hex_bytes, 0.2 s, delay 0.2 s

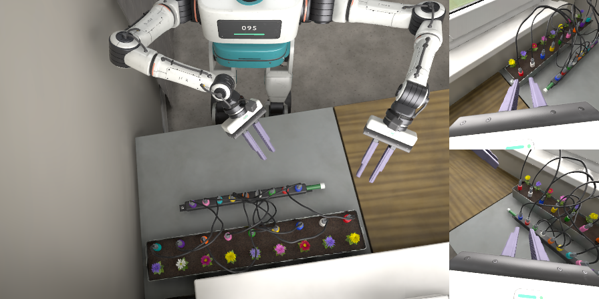R 60 1115 388, 49 70 -52, -73 1 -68, 27. L 344 1075 297, -32 71 -63, -89 0 46, 27. Base. Camera 2081, -6 94 34, 100 6 0

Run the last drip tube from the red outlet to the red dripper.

800800800800800800C9B800800800800800800C9B800800800
